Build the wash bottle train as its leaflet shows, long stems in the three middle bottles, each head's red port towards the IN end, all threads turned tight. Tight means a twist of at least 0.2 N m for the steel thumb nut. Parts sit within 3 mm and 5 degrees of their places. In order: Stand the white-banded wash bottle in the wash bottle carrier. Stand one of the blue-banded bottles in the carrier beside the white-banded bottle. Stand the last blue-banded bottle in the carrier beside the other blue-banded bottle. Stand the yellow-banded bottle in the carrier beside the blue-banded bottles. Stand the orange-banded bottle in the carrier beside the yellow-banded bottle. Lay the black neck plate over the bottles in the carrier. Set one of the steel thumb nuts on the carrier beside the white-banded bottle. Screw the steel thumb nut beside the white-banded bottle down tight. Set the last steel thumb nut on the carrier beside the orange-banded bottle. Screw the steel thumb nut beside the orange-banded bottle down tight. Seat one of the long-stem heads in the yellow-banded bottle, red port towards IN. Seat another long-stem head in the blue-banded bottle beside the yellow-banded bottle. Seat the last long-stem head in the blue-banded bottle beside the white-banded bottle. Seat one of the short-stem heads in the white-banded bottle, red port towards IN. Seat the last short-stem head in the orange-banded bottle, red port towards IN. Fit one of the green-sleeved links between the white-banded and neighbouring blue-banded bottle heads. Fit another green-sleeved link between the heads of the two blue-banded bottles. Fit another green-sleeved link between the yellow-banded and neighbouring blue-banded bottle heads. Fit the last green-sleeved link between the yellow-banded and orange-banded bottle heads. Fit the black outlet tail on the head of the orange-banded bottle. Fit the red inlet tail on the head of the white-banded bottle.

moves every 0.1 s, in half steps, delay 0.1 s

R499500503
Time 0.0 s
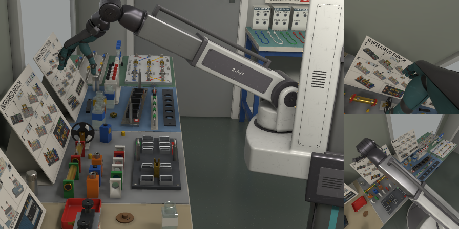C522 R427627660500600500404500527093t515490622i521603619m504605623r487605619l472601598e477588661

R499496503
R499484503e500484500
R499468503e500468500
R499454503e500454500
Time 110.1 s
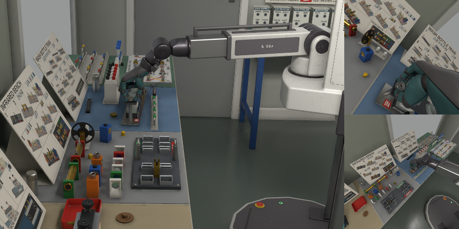C522 R466680736500600500402500519019t516533621i524567623m506568622r492530573l483531565e518629742

R496498505501622502500r500499496l501499496
R497498507501622502500i499493499m500497499r500499496
R497498507502624499500i499494499m500498499
R499498506502624499500t500505499i499498500m500499500r500500499
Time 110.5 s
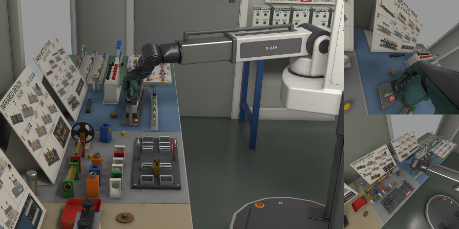C522 R465679736498600500452500588019t516532621i524566623m506566622r492529569l484530560e509629723

R499500506502622499500t500501500i500501500m500501500r500501502l500500502
R499500506501560497500t500501500i500502500
R499500506501466497500t502501499m500502500
R500502504499402498500t502501499i500502500m500502500
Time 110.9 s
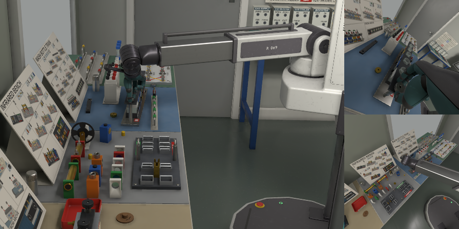C522 R465679736499600501508499600023t514529622i524567623m506567622r492530571l484530561e490629715

R502502503499380498500m500502500
R502500503499374498500t500502499m500501500
R502500503500374500500i500499500m500499500
R502500503500376500500
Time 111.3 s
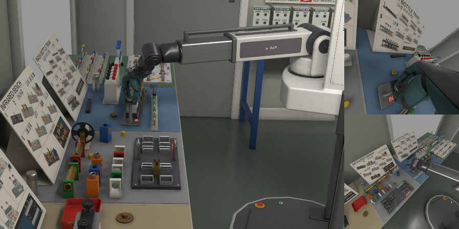C522 R465679737500600501430500572025t517529622i524568623m506569622r492530571l484530561e509629724

R502500503498380501500
R500498504498380501500
R499498506498382501500
R499498506497380502500i500497499
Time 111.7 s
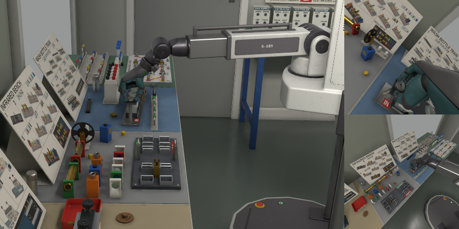C522 R466680737501600502400501494023t517530621i524569623m506568622r492530571l484530561e518629742

R498498504496378500500
R498498504496376500500t498500501i499500500m500502501r499501507l498503509
R498498504497376499500t498502501i499502500
R498496504496398500500
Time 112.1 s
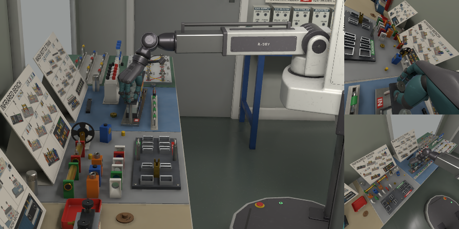C522 R466680737500600502441502420023t516530622i524568623m506569622r492530575l483531566e507629759

R498498504496444500500l500501503
Rt500504498i500498500m500497499r500500499l501500500
Rt501508497i500495500m500495499r500499496l501499497
Rt501511496i499494499m500494498l502499496
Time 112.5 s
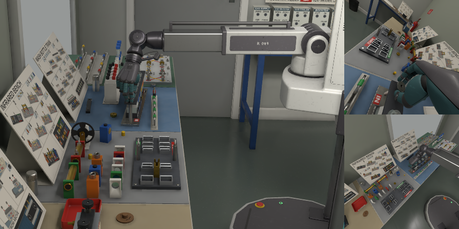C522 R466679737499600501472501404022t515532622i524569623m506569623r491531578l482532570e495629764

R498498501500522500500t500504499i500499500m500498500r500499496l502499496
R498500501500568500500t500505498i500499500m500498499r500499496l502500496
R501500502500606500500t500506498m500497499r500499496l501499496
R501500502499620503500t501507498i499497500r500499496l501499496
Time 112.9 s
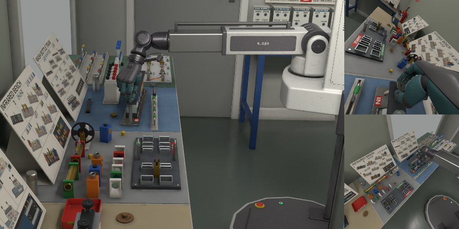C522 R465680737500600501444501417020t515533621i524568623m506568623r492530573l483531564e500629763

R501500502499622503500t501508497i499496499m500495498r500499496l501499496
R498498501499620503500t501509497r500499496
R498498501501618502500r500499496l500500498
R498498501502618503500m500495499r500499496l500501498
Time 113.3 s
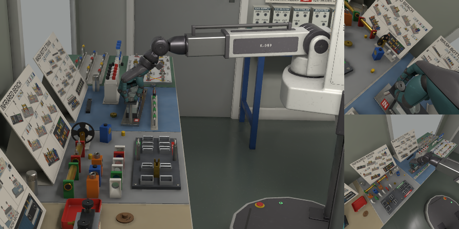C522 R466680737501600500401501490020t515533621i524567623m506568622r492528569l484530560e517629749

R497498502502618503500i499495499r500500496
R496498505501620502500l500501499
R496498505501622502500
R496498505503624501500t501510497m500497499r500500497
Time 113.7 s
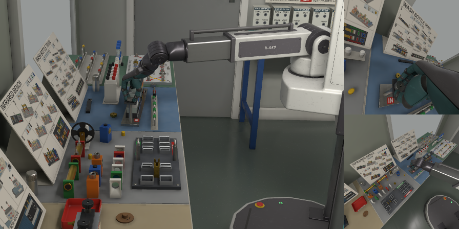C522 R465679736499600499427500569020t515532621i524567623m506566622r492528566l483531557e515629730

R497500502502624499500t502507498i500497500m499500500r500500498
R495500503499624498500t503502499i500501500m500502500r500500501
R495500503499594498500t503500500i500502500m500502501r500500501
R496500505501506497500t503500500i500502500m501502501
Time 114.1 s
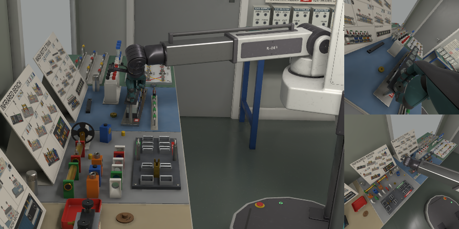C522 R465679736498600500506500600021t512530622i523566622m506565621r492528566l483531557e495629716

R499502506501422497500t503501500i500503500m500502500
R502500503501382497500t503501500m500502500
R502500503499376498500t501502499i500501500m500501500
R502500503500376500500i500499500
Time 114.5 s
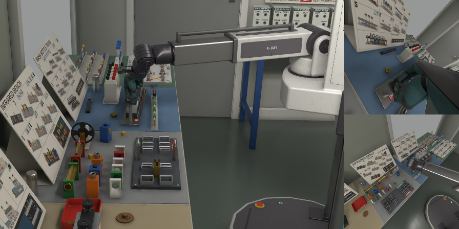C522 R465679736500600501455499589025t516528622i523569622m506568622r492528566l483531557e502629719

R502502503500376500500i500498500
R501500502498378501500i500498500
R499500503498380501500t499500500r500500501l500500501
R500498504498382501500t499499500
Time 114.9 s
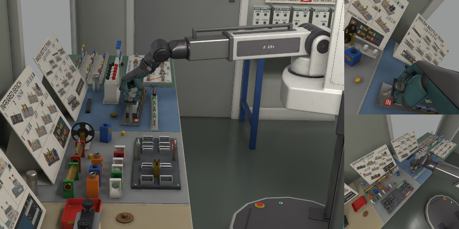C522 R466680737501600501403500523023t516530621i524568623m506568622r492528566l483531557e517629736

R499498506498382501500i500498500
R499498506496380500500l500500501
R498498504496376500500t500499501i500501500m500501501r499503511l499501513
R497498502497374499500t500503501
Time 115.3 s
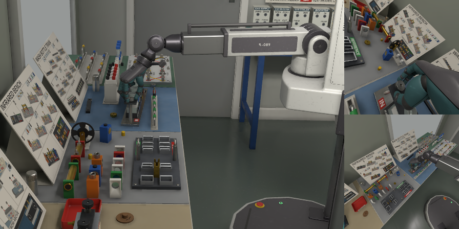C522 R466680737500600502419501442025t515529621i524569623m506569622r492528568l483531559e513629755

R498498504497384499500
R498498504496424500500t500504500m500501500
Rt500501499i500499500m500498499
R499498503497494499500t500506498i500496500m500495499r500500497l501500499
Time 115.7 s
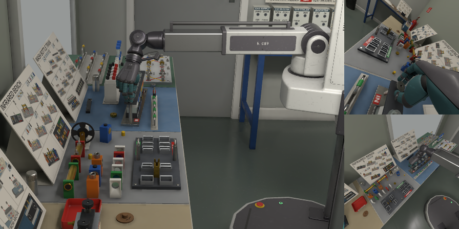C522 R465679737499600501472501404023t515531622i524570623m506569623r491531579l482532570e496629764

Rt501510496i499494499m500493498r500499496l502499496
R499500503500506500500t501511496i499494499m500493498r500499496
R501500502500534500500t501512496i499495499m500492498r500499496l502499496
R501498502500566500500t500509497i500497499m500493498r500499496l501499496
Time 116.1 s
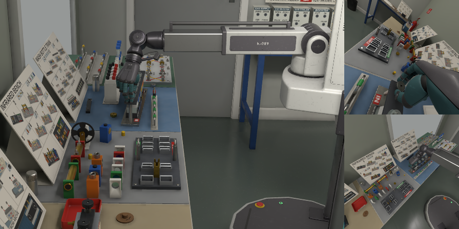C522 R465679737499600501469501405019t516533621i523567623m506568623r491530576l483531567e495629764

R501498502498582501500m500494498r500499496l501499496
R499500503498586501500t501510496i500496499m500493497r500499496l501499496
R499500503499586503500t501512496i499495499m499492497r500499496l501500497
R499498503501586502500t501513495i499494499m499491497r500499496
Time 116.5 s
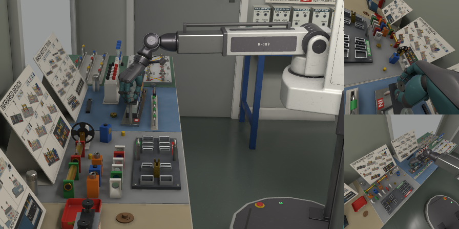C522 R466680737500600500421500438019t516533621i524567622m507568623r492529571l484530561e509629759

R498498501501586502500r500499496l500501498
R498498501500586500500r500499496
R499498503500586500500r500500496l500501498
R498500504501586502500
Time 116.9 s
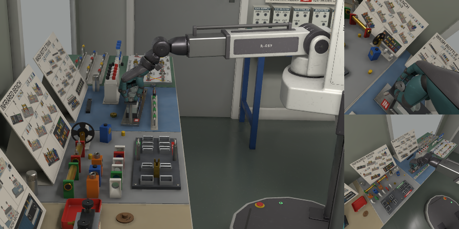C522 R466679737500600500400500496019t516533621i524567622m506567623r492528568l483530559e518629747

R498500504501586502500r500500497
R498498504501586502500
R499498506500586500500t499514495i499495499r500500497
R499500506500586500500
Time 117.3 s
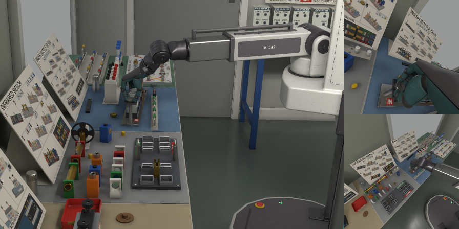C522 R465679736499600500416499554019t517533621i524566622m506566622r492528566l483531557e517629732

R499500506500586500500
R497500507502588499500
R499500506501588497500
R499500506501586497500i499496499m500495498
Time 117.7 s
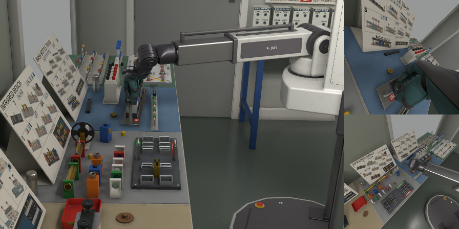C522 R465679736498600500464499593019t515531622i524566622m506565622r492528565l483531557e506629720

R499500506499586498500
R500500507499582498500
R500500507501552497500
R500500507501520497500
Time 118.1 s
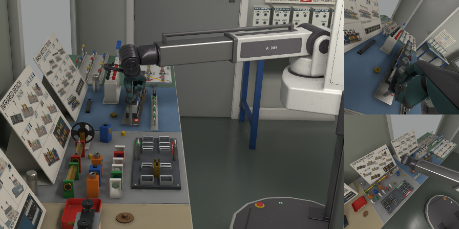C522 R465679736498600501521500598019t513531622i524565622m506564622r492528565l483531557e490629715

hold
hold
R500502504t505516495i499498500m500497499
R499504503500500500500t504513496
Rt501504499i500499500m500499500r500500499l501500500
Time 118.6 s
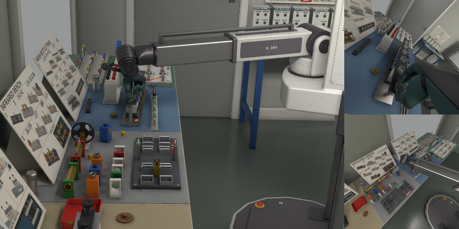C522 R465679736498600501525499597019t513531622i524565622m506564622r492528565l483531557e487629715

Rt500499500i500500499m500500499r500500501l499500500
Rm500501500r499500500l500500501
Rt500499500i500501500r500500499l500500501
Ri500502500m500502500r500500499l501500500
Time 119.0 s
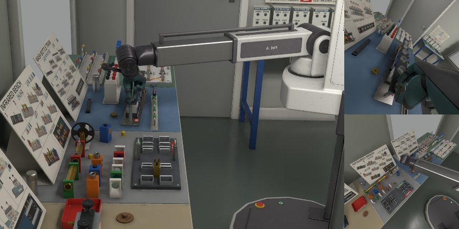C522 R465680736498600502525499597021t513529622i524566622m506565621r492528566l483531557e487630715

Rt500498500i500503501m500503500
Ri500502500
Ri500499500
hold
Ri500497500
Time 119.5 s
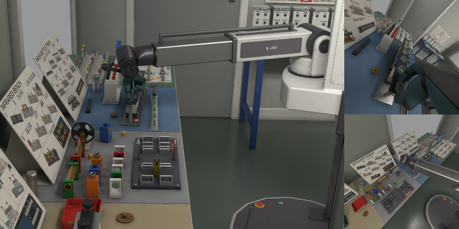C522 R465680736498600502525499597026t512527622i524568622m506568621r492528565l483531556e487630715

hold
hold
R502498503499452498500t500501500i500498500m500500501
R502496503498402497500
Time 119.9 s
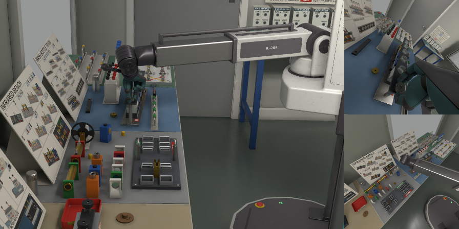C522 R465680736498600501522499598025t512527622i524566622m506568621r492528565l483531556e487630715

R505496504499378498500
R502498503500376500500m500499500
R502500503501376502500
R501500502500378500500m500499499
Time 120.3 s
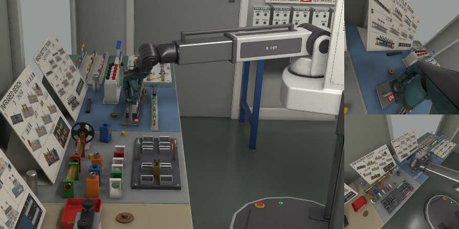C522 R465679737500600501440500580024t513527622i524566622m506568622r492528565l483531556e507629722

R501500502498378501500
R502500503498380501500i499497499
R502500503498382501500i499496499
R499500503498382501500
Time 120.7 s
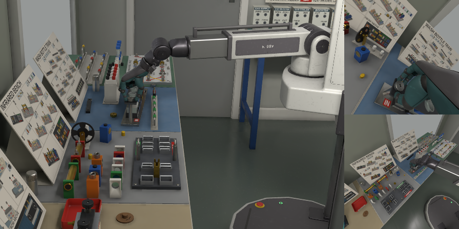C522 R466680737501600501400501506024t513528622i524568623m506567621r492528565l483531556e518629740

R499498503497382502500i500493498
R500498504497378499500t502501500i499500500m501503501r499502510l499501510
R499500506497376499500t502505500i500502500r499503513l499502514
R498498504497378499500i500503501
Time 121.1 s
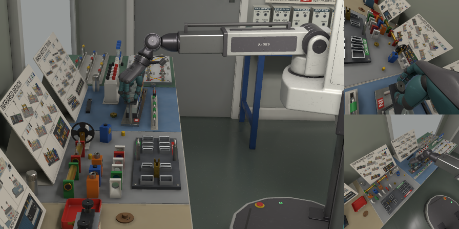C522 R466679737500600502431502428025t514528622i524568623m506569622r492529570l483531561e510629757

R498498504497416499500t501505500i500502500
R499498503497464499500t500501499i499500500m500499500l500500502
Rt500506497i499497499m499496499r500499497l500499499
R499500503499498498500t501512495i499493499m499493498r500499496l501499496
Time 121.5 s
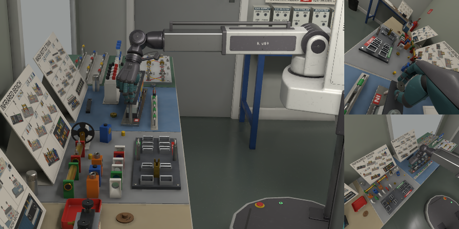C522 R465679737499600501472501404023t515532622i523570623m507570623r491531579l482532570e495629764

R498500501t501510496i500495499l502499496
R498498501499502498500t501509498m500495499r500499496l502500496
R498498501498528501500r500499496l501500496
R501500502498562501500r500499496l501499496
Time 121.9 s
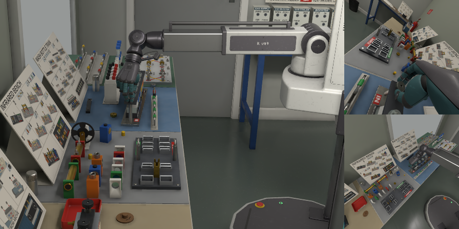C522 R465679737499600501470501404019t516533621i523567622m506568622r491530574l483531565e495629764

R501500502500580500500t500509497r500499496l501499496
R500500500500586500500t500510496i499496499m500494498r500499496l501500496
R498500501501586502500t501511496i499495500m500493498r500499496l500500497
R499500503499586503500t501514495i499494499r500499496l500500498
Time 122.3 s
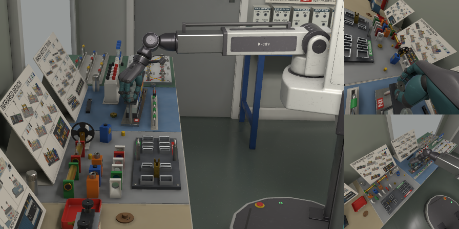C522 R466679737500600501423500436019t516534621i524567622m506568623r491529570l484531559e508629760

R499500503499586503500m500492497r500500496l500500498
R498500501500586500500t500514495i499493499r500500496
R498500504500586500500
R498500504501586502500r500500497
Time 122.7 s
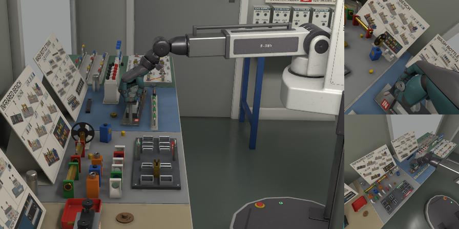C522 R466679736500600500400500493018t516534621i524567623m507568622r492528566l483531557e518629748

R498500504501586502500
R496500505500586500500
R497500507500586500500
R497500507502586499500
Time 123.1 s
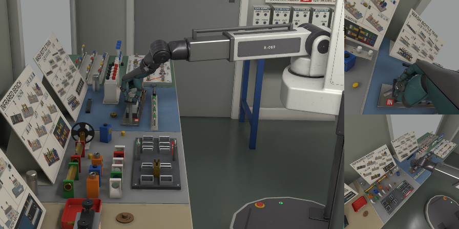C522 R465679736499600500414499552019t516533622i524566623m507567622r492528565l483531556e517629733

R500500507502586499500
R500500507502588499500t501516494i499495498m499494498r500501497
R499500506501588497500
R496502505499588498500m500499500
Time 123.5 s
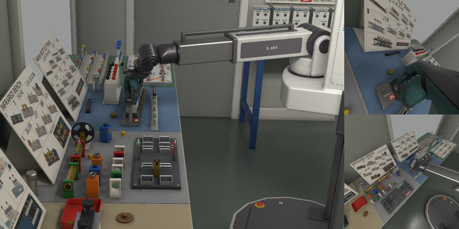C522 R466679736498600500461499592018t513532622i524566623m506564621r492529565l483531556e507629721

R496502505499586498500t505516494i499495499
R497500507501584497500t509516494m500499500
R497500507501558497500m500498500
R497500507499526498500t512516494
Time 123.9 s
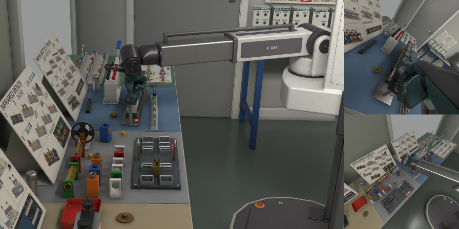C522 R465679736498600501519499598017t508533621i524566622m506564621r492529564l483531556e491629715

R499500503500494500500t514516494m499497499
Rm499497499
Rt514516495i498494499
hold
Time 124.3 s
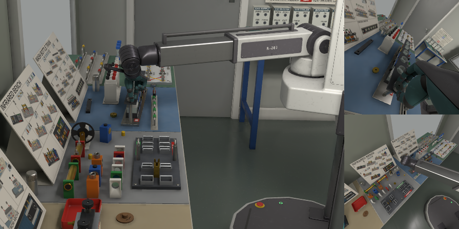C522 R466679736497600502519499598015t510534621i523567623m506561621r492529564l483531556e489630715

Rt513516494
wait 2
R496500505i499493498
R498500504t509511497i500495499r500500499
Rt503503499i500499500l500500501
Rt500499500i500501500m500501500r499500500l500500499
Rr500500499l501500500
Rt501499500i500501500m500502500r500500499l501500500
Ri500502500m500502500r501500500l500500501
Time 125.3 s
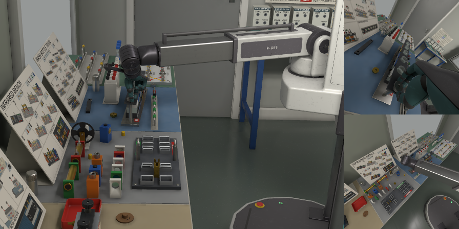C522 R466679736497600502519499598018t509532621i523568623m506562621r492529564l483531555e489629715

Rt502497500i500504500m500504500
Rt502496500
Ri500501500m500502500r499500500
Ri500499500
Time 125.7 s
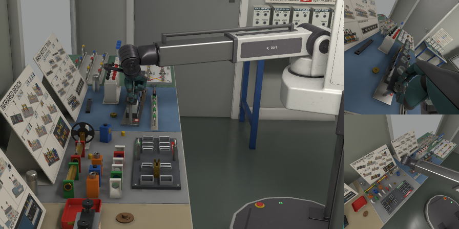C522 R466679736498600502519499598024t510529621i523571623m506565621r493529565l483531556e489629715

Rt502497500m500501501r499500503l500499504
Rt503497500i501499500m500503501r500501506l500500504
Rm501504502l500501507
Rt502499500l500501506
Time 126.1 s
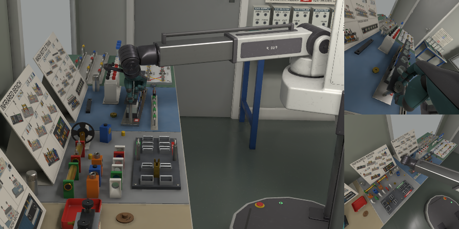C522 R466679736498600501519499598028t513525621i523570623m506568622r492529569l483530559e489629715

Rr500501504l500500507
R499500503499490498500l500500506
R493498504496450498500m500501500r499501503
R490498507496412498500t501500501r499501503
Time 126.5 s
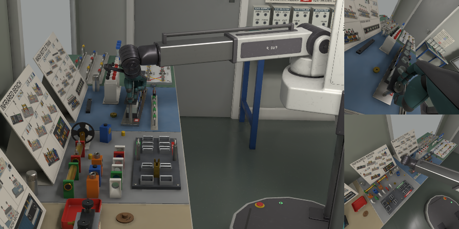C522 R465679736499600501512499599030t514525621i524570623m507570623r492530574l482531567e490629715

R494496506499392498500r499501503l500501502
R499498506500388500500l500501502
R502498503499388503500l500501502
R501500502499388503500l500501502
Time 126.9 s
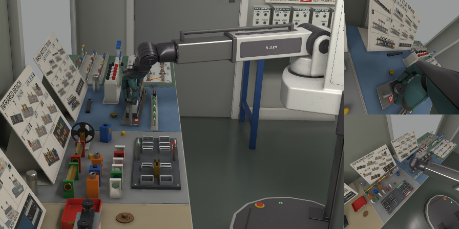C522 R464679737501600499440501580030t515525622i524570623m507571623r491531577l482532569e506628722

R501500502499388503500
R499498503499388503500
R500498504498388504500
R500498504497388502500
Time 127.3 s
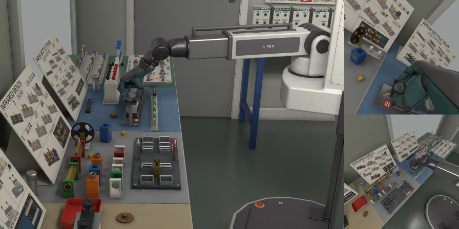C522 R465679737501600501401500512030t515525622i524570623m506571623r491532578l481532570e517629739

R499498506498388501500
R498498504497398502500
R497498502497438502500
R498498501497476502500
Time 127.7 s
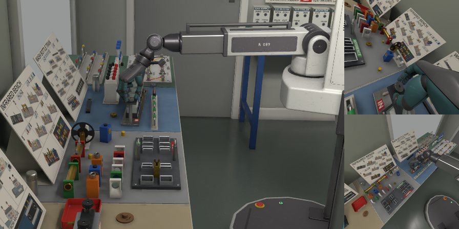C522 R465679737499600500418500442030t515525622i524570623m506571623r491532578l481532570e512629756

hold
hold
hold
R501498502
R504498500t500503500m500498500
